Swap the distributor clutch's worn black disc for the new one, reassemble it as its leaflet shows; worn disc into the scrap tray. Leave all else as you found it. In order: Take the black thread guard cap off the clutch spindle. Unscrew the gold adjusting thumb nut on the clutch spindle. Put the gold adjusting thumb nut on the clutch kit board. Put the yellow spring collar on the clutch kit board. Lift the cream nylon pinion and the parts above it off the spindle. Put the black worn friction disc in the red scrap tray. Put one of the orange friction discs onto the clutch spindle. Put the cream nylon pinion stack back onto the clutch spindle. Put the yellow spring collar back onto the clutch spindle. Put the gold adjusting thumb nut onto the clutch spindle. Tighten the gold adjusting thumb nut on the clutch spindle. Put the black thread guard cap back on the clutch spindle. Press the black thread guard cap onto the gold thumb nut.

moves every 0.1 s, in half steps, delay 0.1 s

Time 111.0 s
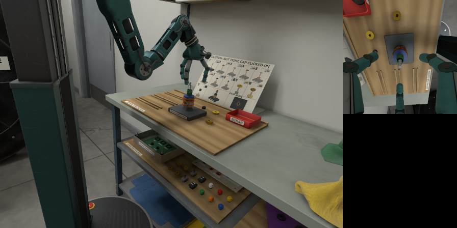C522 R526549485500600501401500489097t500440653i548528653m453527653e472533450

R578506515t500508500i490494497m510494496
R595518519t500508500i490494492m510494490
R601534518500502498500t500508500i490494487m510494486
R597550519t500511494i491495487m508495488
R582570514t500512490i497498493m503498493
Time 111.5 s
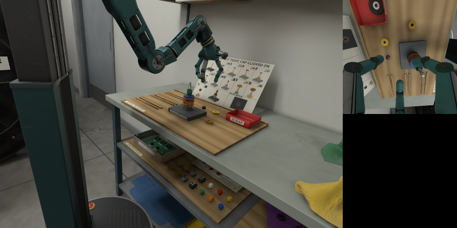C522 R548553489499600500401499490062t500452653i531518643m470517641e484526454

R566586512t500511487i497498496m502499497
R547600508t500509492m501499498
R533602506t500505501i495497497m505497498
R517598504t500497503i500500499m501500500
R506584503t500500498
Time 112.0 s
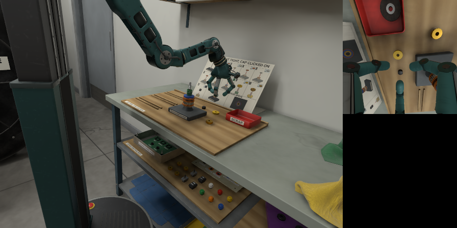C522 R562576491499600499401499490044t500467642i526515636m475515635e489524455

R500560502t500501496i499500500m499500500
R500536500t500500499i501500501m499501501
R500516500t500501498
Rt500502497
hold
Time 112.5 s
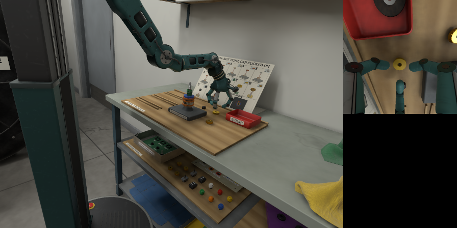C522 R562587492500600500401500490046t500467639i527515637m473515637e489523455

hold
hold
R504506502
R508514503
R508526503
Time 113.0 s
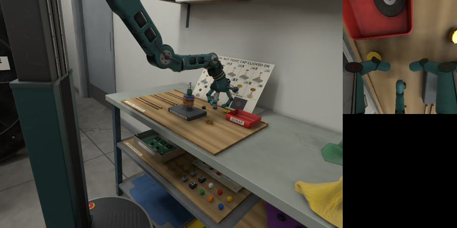C522 R563588492500600500401500490045t500469637i527516637m473515637e490523455

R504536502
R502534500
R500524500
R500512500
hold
